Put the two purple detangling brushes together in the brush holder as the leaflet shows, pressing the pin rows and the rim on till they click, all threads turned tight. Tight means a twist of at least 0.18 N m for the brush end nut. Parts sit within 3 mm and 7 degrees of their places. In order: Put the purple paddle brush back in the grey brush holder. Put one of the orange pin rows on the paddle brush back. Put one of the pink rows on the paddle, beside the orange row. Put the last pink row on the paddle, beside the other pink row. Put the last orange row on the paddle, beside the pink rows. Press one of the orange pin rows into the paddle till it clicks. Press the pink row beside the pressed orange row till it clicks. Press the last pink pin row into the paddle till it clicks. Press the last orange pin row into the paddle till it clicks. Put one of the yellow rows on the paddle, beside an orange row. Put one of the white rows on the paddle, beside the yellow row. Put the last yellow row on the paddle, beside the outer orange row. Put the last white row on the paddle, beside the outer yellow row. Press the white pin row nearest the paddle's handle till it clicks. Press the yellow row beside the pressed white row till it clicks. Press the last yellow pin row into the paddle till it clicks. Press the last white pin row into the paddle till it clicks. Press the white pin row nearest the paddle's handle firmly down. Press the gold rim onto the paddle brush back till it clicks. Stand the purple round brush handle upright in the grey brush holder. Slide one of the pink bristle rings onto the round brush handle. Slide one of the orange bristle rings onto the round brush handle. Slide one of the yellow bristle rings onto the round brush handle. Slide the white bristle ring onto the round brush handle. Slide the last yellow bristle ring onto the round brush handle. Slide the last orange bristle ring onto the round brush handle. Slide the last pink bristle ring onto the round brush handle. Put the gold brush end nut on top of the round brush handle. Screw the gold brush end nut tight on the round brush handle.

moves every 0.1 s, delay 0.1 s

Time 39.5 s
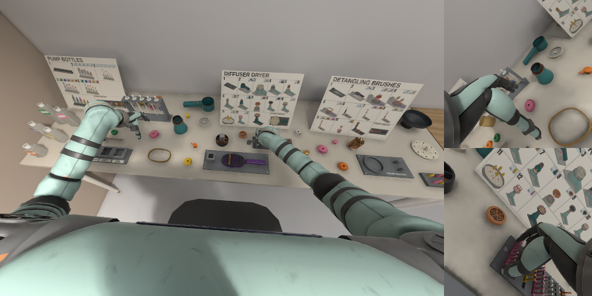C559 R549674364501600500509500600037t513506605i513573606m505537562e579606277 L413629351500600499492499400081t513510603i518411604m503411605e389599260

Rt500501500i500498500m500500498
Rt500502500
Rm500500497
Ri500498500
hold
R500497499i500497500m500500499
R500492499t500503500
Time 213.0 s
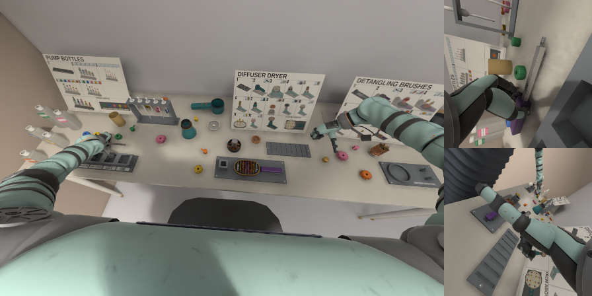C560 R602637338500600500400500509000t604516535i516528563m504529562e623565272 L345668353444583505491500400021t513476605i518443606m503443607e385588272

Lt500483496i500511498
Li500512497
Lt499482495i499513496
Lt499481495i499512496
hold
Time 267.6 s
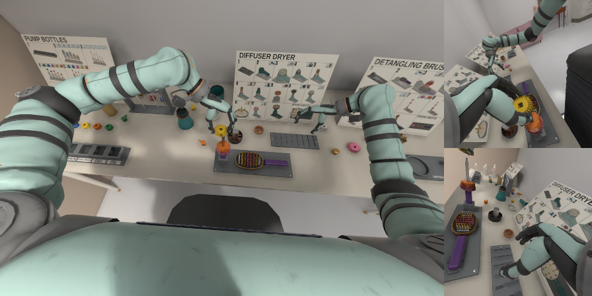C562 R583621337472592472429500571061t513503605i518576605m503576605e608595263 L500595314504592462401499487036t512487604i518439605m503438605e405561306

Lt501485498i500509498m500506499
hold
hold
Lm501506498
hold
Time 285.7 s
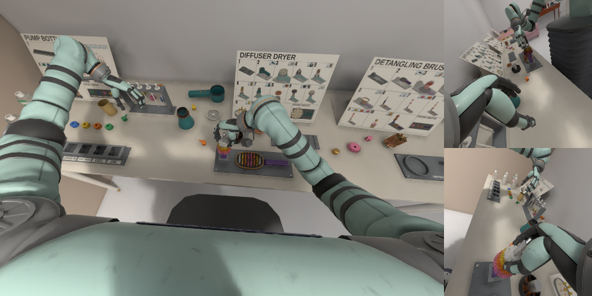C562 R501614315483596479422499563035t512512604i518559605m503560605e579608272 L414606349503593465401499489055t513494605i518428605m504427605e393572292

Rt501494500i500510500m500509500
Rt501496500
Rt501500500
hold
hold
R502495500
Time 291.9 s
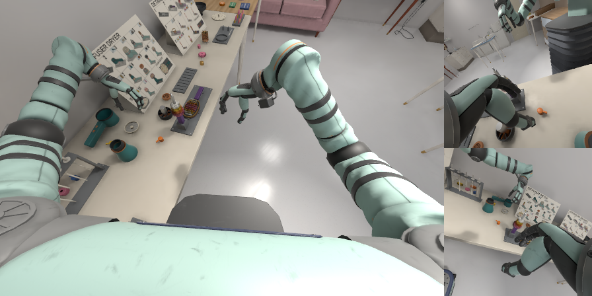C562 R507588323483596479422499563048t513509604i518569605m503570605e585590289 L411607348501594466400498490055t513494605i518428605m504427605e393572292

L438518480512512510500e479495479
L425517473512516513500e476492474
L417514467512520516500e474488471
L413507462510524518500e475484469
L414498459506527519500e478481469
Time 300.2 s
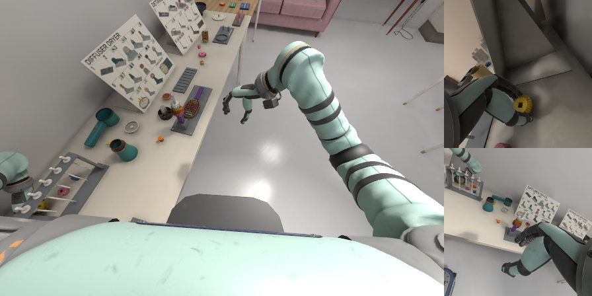C562 R511589323483596479422499563048t513509604i518569605m503570605e588591287 L324651264480598494476501597036t513487605i518439605m504438605e370572243

R544512497e524510475 L508469528508492504500
R546513497e524508473 L509471538510490505500
R546514498e523506473 L510472543511490505500
R545514499e521505473 L510473543512490505500
R545514498e519504474 L510474543512489505500
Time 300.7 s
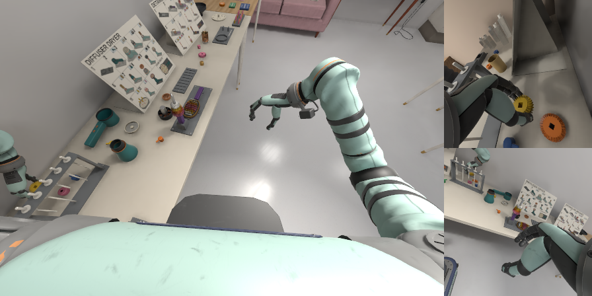C562 R534596323482596480422499563048t513509604i518569605m503570605e601596273 L327636282472596506463483591036t513487605i518439605m504438606e367562246

R545514497e517503474 L511474543512489505500
R544513497e515502477 L511473543512490505500
R541511498e512500480 L511473543512490505500
R531509498e508500486 L514475541511489504500
R519506499 L519477537510488503500
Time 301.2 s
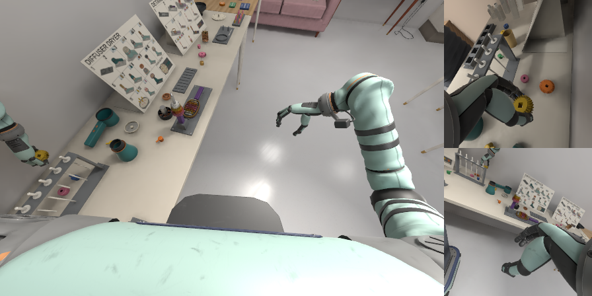C562 R558604322482596480422499563048t513509604i518569605m503570605e610597259 L332622307460589520448460575036t513487605i518439605m504438606e368557254

R509502499 L528479531507487500500
R504499499 L537481525505486496500
L543483521504486494500
L546483518503486493500
L547483517502486492500
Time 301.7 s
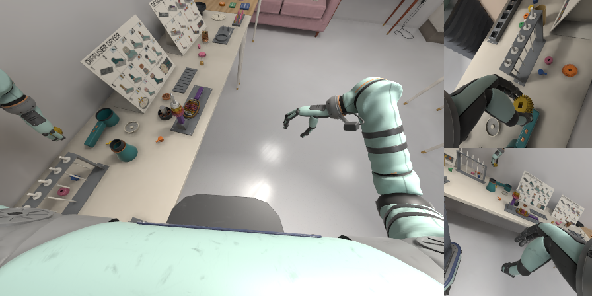C562 R563606322483596479422499563048t513509604i518569605m503570605e611597256 L349611324456588520431453554036t513487605i518439605m504438606e369554261

L547484517502485492500
R500499499 L547484517502485492500
L547484517502485492500
L547484517502485492500
L548484517502485491500
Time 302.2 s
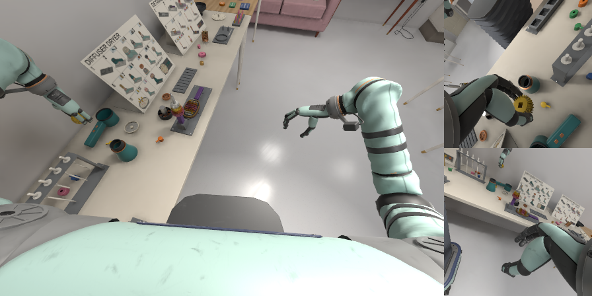C562 R563606322483596479422499563048t513509604i518569605m503570605e611597257 L375603334463592512413461530036t513487605i518439605m504438606e371552267

L548485517502486491500
L547485517502486492500
L547485517502485492500
L547485517502485492500
L548488517500486492500
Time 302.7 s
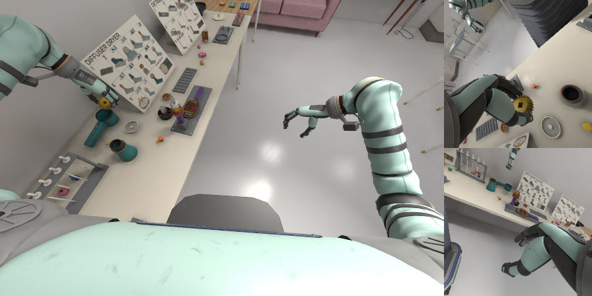C562 R563606321483596479422499563048t513509604i518569605m503570605e611597256 L401595344475597506403474502036t513487605i518439605m504438606e374553275

L549492516497487491500
L549496516495488490500
L549500516493489490500
L549501515492490490500
L549501515492490490500
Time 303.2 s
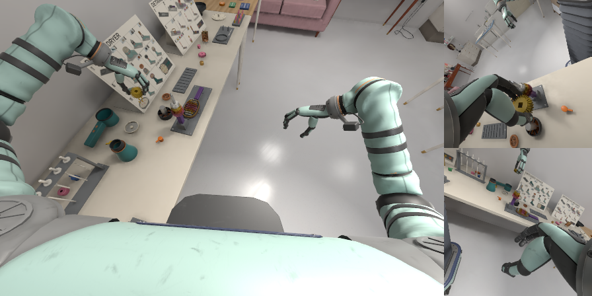C562 R562606321483596479422499563048t513509604i518569605m503570605e611597256 L428592353490599494403489479036t513487605i518439605m504438606e383557287

L544503513493490491500
L536505510494492493500
L523506506497495495500
L511506502499497497500
L504503500
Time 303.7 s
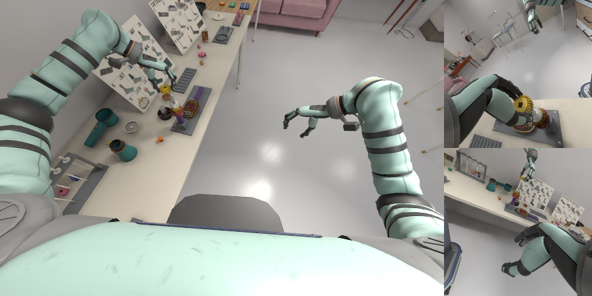C562 R562606321483596479422499563048t513509604i518569605m503570605e610597256 L449594360506598481406499465036t513487605i518439605m504438606e394562297

hold
hold
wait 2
L499499499
L498499499
hold
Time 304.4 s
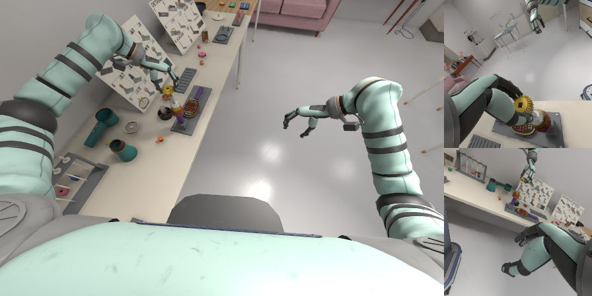C562 R562606321482596479422499563048t513509604i518569605m503570605e611597256 L450595360508598480407500464036t513487605i518439605m504438606e394563297

hold
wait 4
L501501499501501500500
L502503499502501500500
L502507499503501499500
L502510498
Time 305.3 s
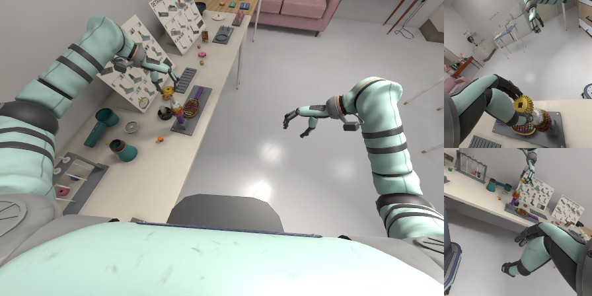C562 R562606321483596479422499563048t513509604i518569605m503570605e611597256 L451597360508598483406501465036t513487605i518439605m504438606e394564297

L501513498
L501514499
L500519499501500500500
L500522499
L500518499
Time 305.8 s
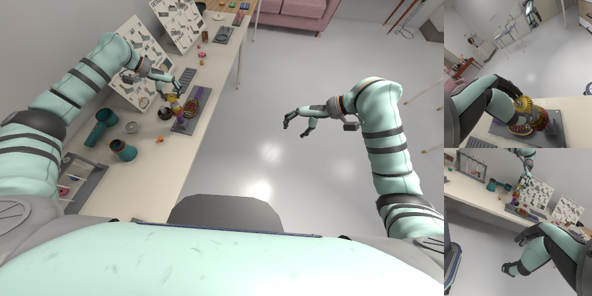C562 R562606321483596479422499563048t513509604i518569605m503570605e611597256 L451606360508598484406502466036t513487605i518439605m504438606e395568296

L500511499
L500504499
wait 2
Lt500489499i500507499m500505499
Lt501500500i500501500m500501500
Lt500501500i500499500m500499500
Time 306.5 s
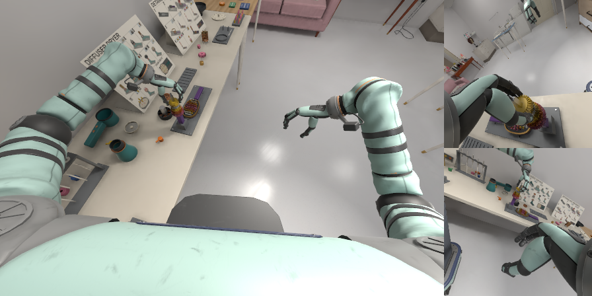C562 R562606321483596479422499563048t513509604i518569605m503570605e611597256 L451611360508598484406502466038t513488605i518439606m503438606e396572295

Lt500501500i500498500m500498500
Lt500501500i500498500m500497500
Lt500502500i500497500m500497500
Lt500507500i500491500m500491500
L500499499t500505500i500491500
Lt500503500
hold
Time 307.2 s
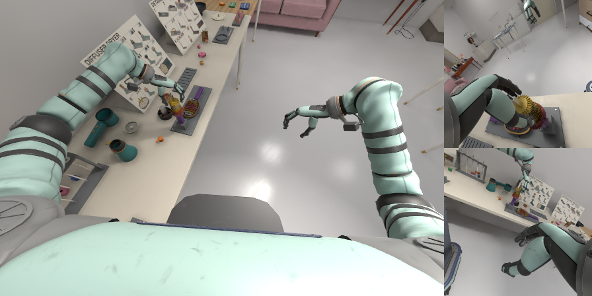C562 R562606321483596479422499563048t513509604i518569605m503570605e611597256 L451611360508598484406502466053t513494605i518430606m503429606e396572295

Lt500499500
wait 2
L498494501t500506500i500494500m500494500
L496488505
L493481511
L487478515500498500500
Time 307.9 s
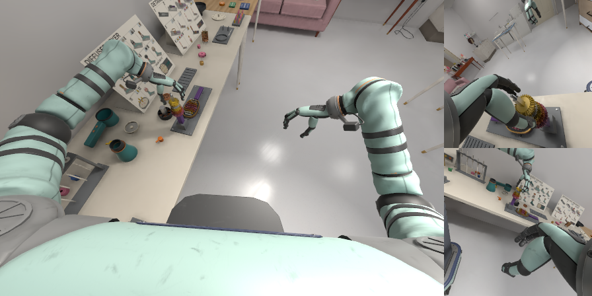C562 R562606321483596479422499563048t513509604i518569605m503570605e611597256 L450609362508598484406502466063t513498605i518423606m503423606e396570296

L478482513499495500500
L469489506499491501500
L460498496499486501500
L455506487498483501500
L452510484498482501500
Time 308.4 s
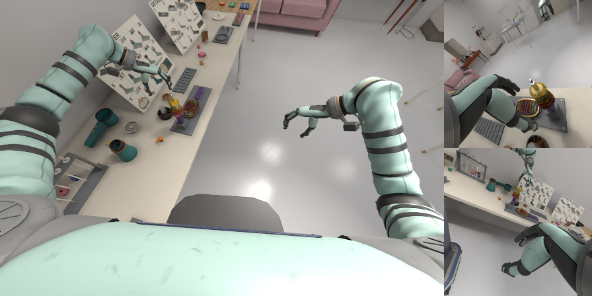C562 R562606321482596479422499563048t513509604i518569605m503570605e610597256 L436602366510598483412501453066t513500605i518422606m503421606e392565294

L452510484498482501500
L453510484498482501500
L454511484497482501500
L454511483497482502500
L453510484498482502500
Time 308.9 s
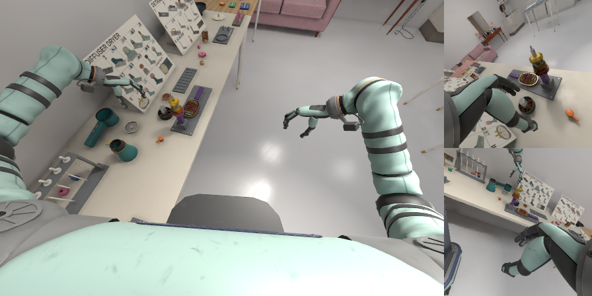C562 R563606321482596479422499563048t513509604i518569605m503570605e611597256 L410609358514598483433497425066t513500605i518422606m503421606e378564277

L453510484498482501500
L454510483498482501500
L454510483498482501500
L453510484497482501500
L454510483497482502500
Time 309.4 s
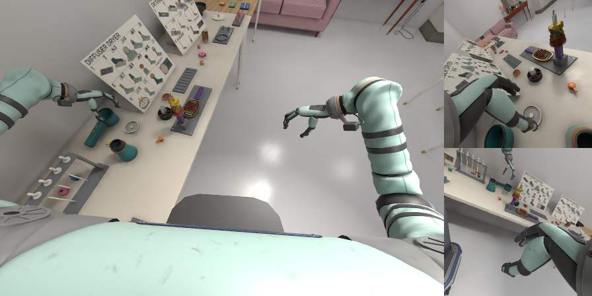C562 R563606321482596479422499563048t513509604i518569605m503570605e611597257 L384615350518597485463493407066t513500605i518422606m503421606e371560263

L455510482497482502500
L457507478497482501500
L459504473496483501500
L462503467494483500500
L464501464494483500500
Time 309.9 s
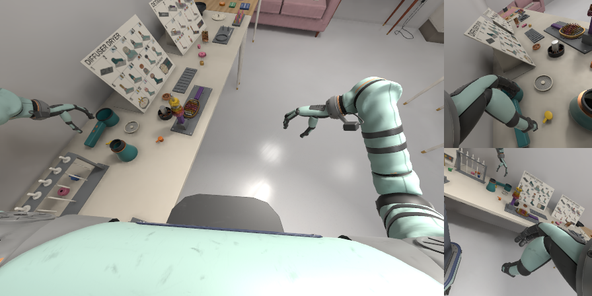C562 R563606322483596479422499563048t513509604i518569605m503570605e611597256 L359621338522597485497486401066t513500605i518422606m503421606e368556254

L466501463494483500500
L467502462494483500500e497481486
L470505463497483501500
L473508464500483502500
L476512465503483503500
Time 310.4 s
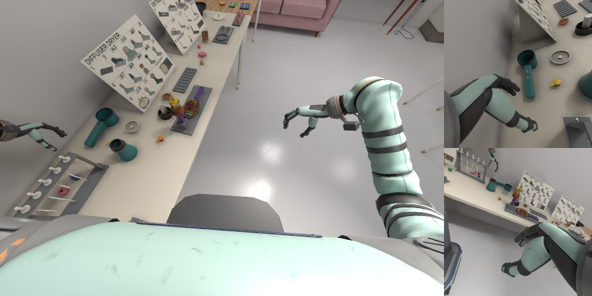C562 R563606322483596479422499563048t513509604i518569605m503570605e611597257 L340623319527595485529477407066t513500605i518422606m503421606e366546245

L478516466504484504500
L479517466505484505500e500499479
L480517466506483505500e500502478
L479516466506483504500
L479517466505483504500
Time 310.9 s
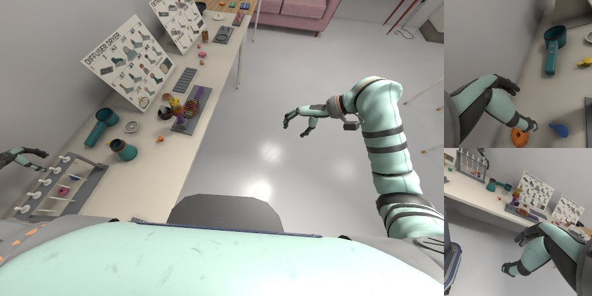C562 R563606322483596479422499563048t513509604i518569605m503570605e611597257 L326633299522597503561488422066t513500605i518422606m503421606e365544232

L481517468505484505500
L483515470505485505500
L487510477504489503500
L491506485502493502500
L496502493501496502500
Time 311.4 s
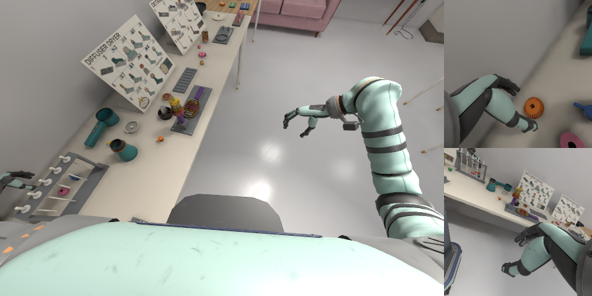C562 R563606322483596479422499563048t513509604i518569605m503570605e611597257 L317641285514598516579499439066t513500605i518422606m503421606e366548226

L500499498
L501498499500500500500
hold
hold
hold
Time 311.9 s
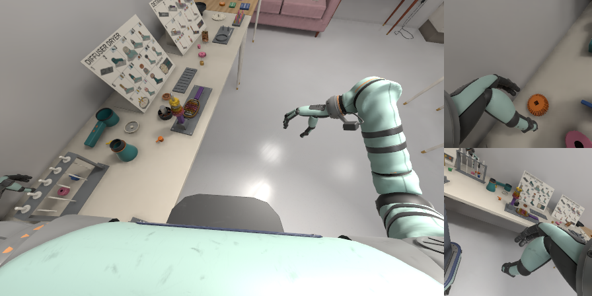C562 R563606322483596479422499563048t513509604i518569605m503570605e611597257 L315642284512598517581500442066t513500605i518422606m503421606e366549225

hold
L502497500
hold
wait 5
L502503502
L503508506
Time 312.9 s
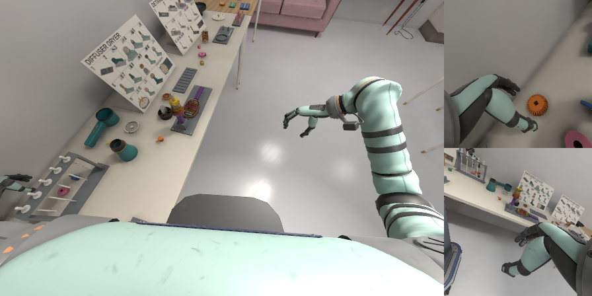C562 R563606322483596479422499563048t513509604i518569605m503570605e611597257 L315642284512598517581500442066t513500605i518422606m503421606e366549226

L504513509
L504516510
L503515508
L503512504
L503507501
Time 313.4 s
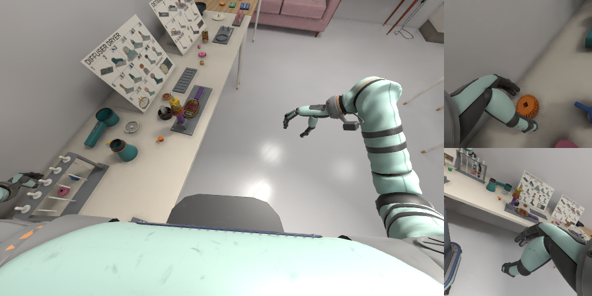C562 R563606322483596479422499563048t513509604i518569605m503570605e611597257 L317650288512598517581500442066t513500605i518422606m503421606e366555230

L501503500
hold
hold
hold
L501500500t500498500i500502500m500502500
Lt500496500i500504500m500505500
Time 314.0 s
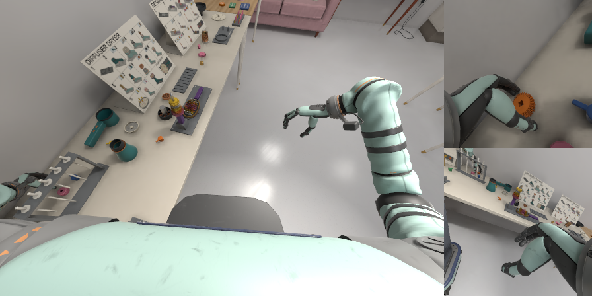C562 R563606322483596479422499563048t513509604i518569605m503570605e611597257 L317653289512598517581500442066t513500605i518422606m504422605e366558231

hold
Lt500496500i500504500m500505500
Lt500496500i500504500m500505500
Lt500496500i500504500m500505500
Lt500496500i500504500m500505500
Lt500496500i500504500m500505500
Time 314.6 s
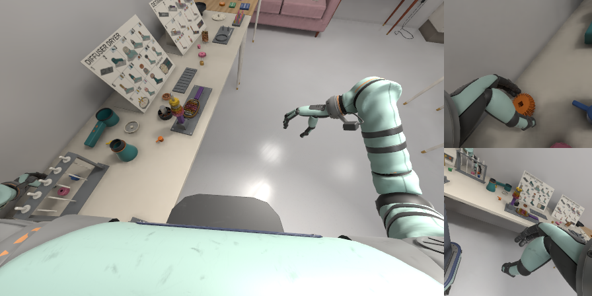C562 R563606322483596479422499563048t513509604i518569605m503570605e611597257 L317653289512598517581501442055t513494605i518428606m504425605e366558232

Lt500496500i500505500m500505500
Li500504500m500505501
Lt500496500i500505500m500505501
Lt500501500i500499500m500505500
Li500499500m500505500
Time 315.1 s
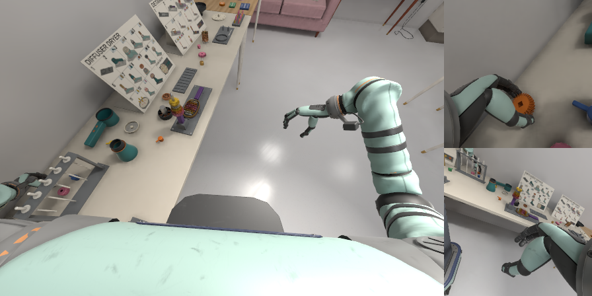C562 R563606322483596479422499563048t513509604i518569605m503570605e611597257 L317653289512598517581501442047t513491605i518433606m504429605e366558232

Lm500505500
Lm500505500
hold
Lm499500500
Lt500491499i500505499m500502499
Lt501483498i499510498m500505499
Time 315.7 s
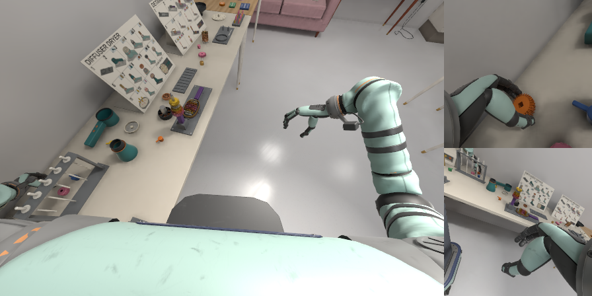C562 R563606322483596479422499563048t513509604i518569605m503570605e611597257 L317653289512598517581501442047t513492605i518432606m504433605e366558232

L501499498t501479497i499513498m500507499
Lm500508499
Lt501479497i500514498m500510499
Lt501480496m500510498
hold
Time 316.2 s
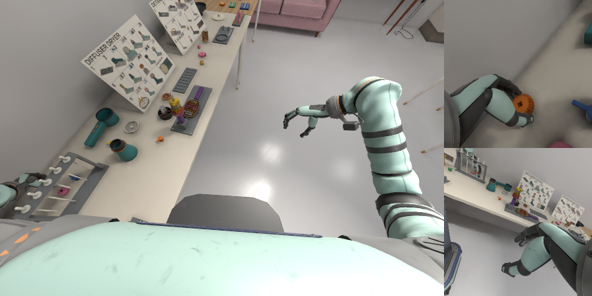C562 R563606322483596479422499563048t513509604i518569605m503570605e611597257 L317653289512598517581500442042t513489605i518435605m504433605e366558231

Lt501479496
L501498499
L501493500
L502485502499501500500
L506476509499504500500
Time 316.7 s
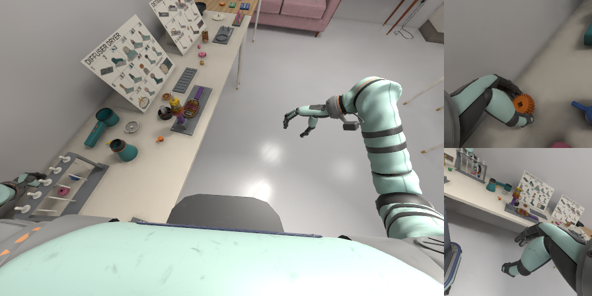C562 R563606322483596479422499563048t513509604i518569605m503570605e611597257 L318651290512598517581500441042t513489605i518435605m504434605e366557232

L511471518499508499500
L515471530498513498500
L519473539497516497500
L521474543497518497500e500494518
L522475544497518498500e500498519
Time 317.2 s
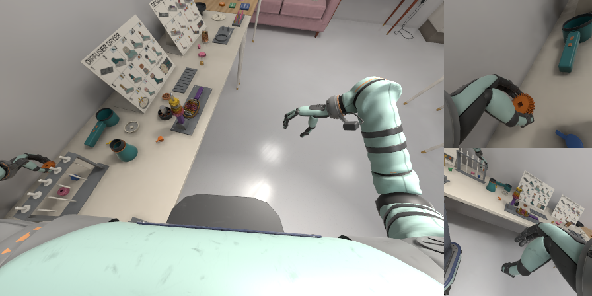C562 R563606322483596479422499563048t513509604i518569605m503570605e611597257 L325638305518598509567495425042t513489605i518435605m504434605e365547236

Re500499500 L522475544497518497500e501505519
L523475542497518497500
L527475537496517497500
L532476530495515497500
L540477522494513497500
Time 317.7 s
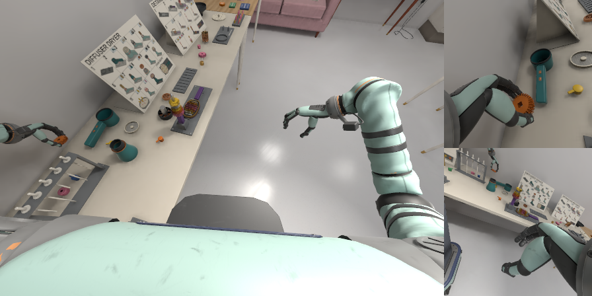C562 R563606322483596479422499563048t513509604i518569605m503570605e611597257 L339625327524597495538486408042t513489605i518435605m504434605e366549247

L546478516493511497500
L549478512492510497500
L550478510491510497500
L550479511493510497500
L550481512496509498500
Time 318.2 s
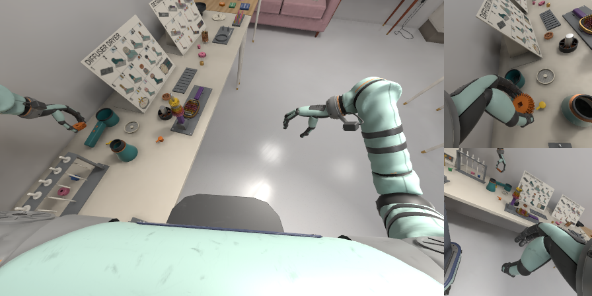C562 R563606322483596479422499563048t513509604i518569605m503570605e611597257 L364614335525594476517471406042t513489605i518435605m504434605e367543254

L551484512499507498500
L551485513503506499500
L551485513505506499500
L552486513506506499500
L551487514507505499500
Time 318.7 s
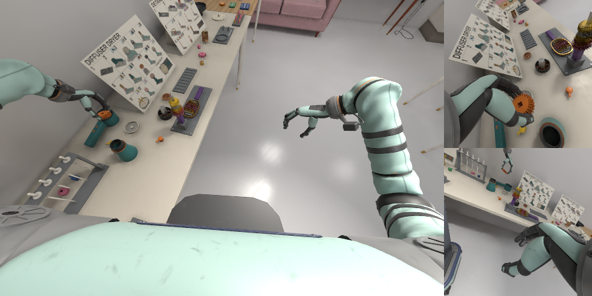C562 R563606322483596479422499563048t513509604i518569605m503570605e611597257 L392606342523594475504473404042t513489605i518435605m504434605e368543259

L551487514507505499500
L551487513507505499500
L551487513507505500500
L551486514507506500500
L551486514507506500500
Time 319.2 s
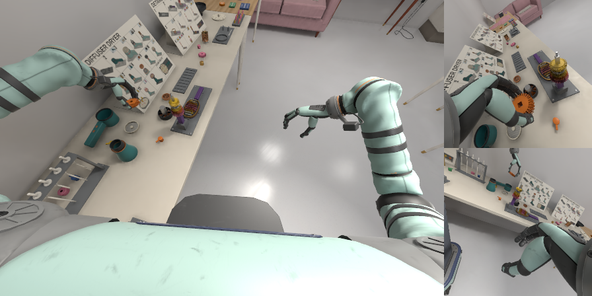C562 R563606322483596479422499563048t513509604i518569605m503570605e611597257 L420600351521597485494486401042t513489605i518435605m504434605e371549269

L551487513507505499500
L549488513506505499500
L545490512506505500500
L537494509505504500500
L524498505504503499500
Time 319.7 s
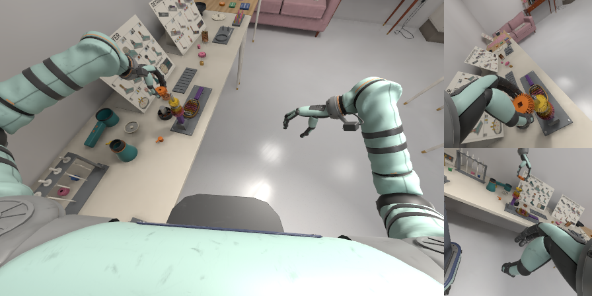C562 R562606321483596479422499563048t513509604i518569605m503570605e611597256 L446594359520598494484497401042t513489605i518435605m504434605e380557284

L512501502
L505501500
hold
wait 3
L499499499
L498499498
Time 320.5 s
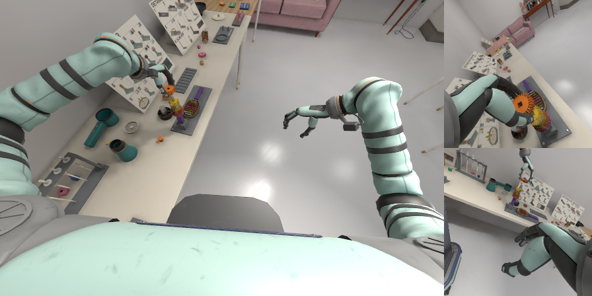C562 R562606321483596479422499563048t513509604i518569605m503570605e611597256 L451595360520598496483500402042t513489605i518435605m504434605e384560288

hold
hold
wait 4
L500501500501500501500
L501503500
L501506500501500501500
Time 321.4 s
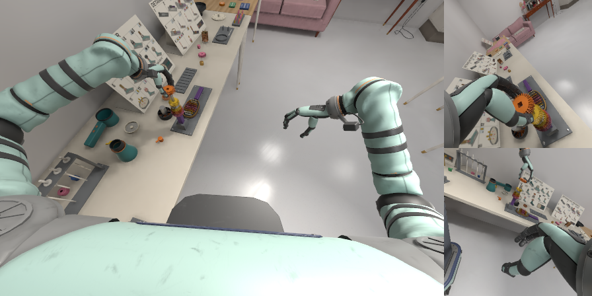C562 R562606321483596479422499563048t513509604i518569605m503570605e611597256 L451596360520598497483500402042t513489605i518435605m504434605e384560288

L500509500
L500510500
L500511499
L500513499
L500515499
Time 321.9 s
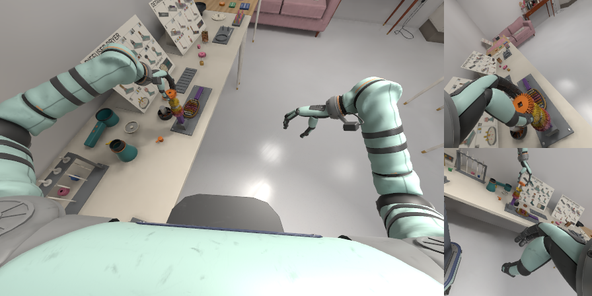C562 R562606321483596479422499563048t513509604i518569605m503570605e611597256 L451601361519598497483501402042t513489605i518435605m504434605e385563287

L500513499
L500508499
L500503498
hold
hold
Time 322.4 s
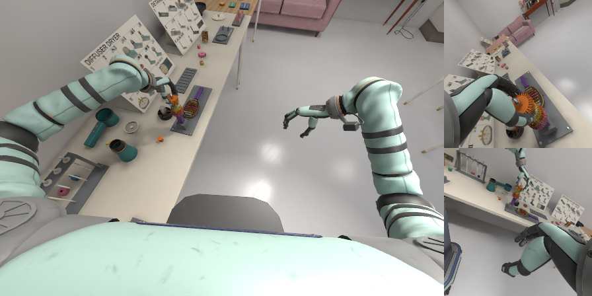C562 R562606321483596479422499563048t513509604i518569605m503570605e611597256 L451607361519598497483501402042t513489605i518435605m504434605e385566287

hold
Lt501489499i499507499m500504500
Lt499500500i500501500m500501500
Lt500501500i500499500m500499500
Lt500501500i500498500m500498500
Lt500501500i500498500m500497500
Lt500502500i500497500m500497500
Lt500507500i500491500m500492500
Lt500506500m500494500
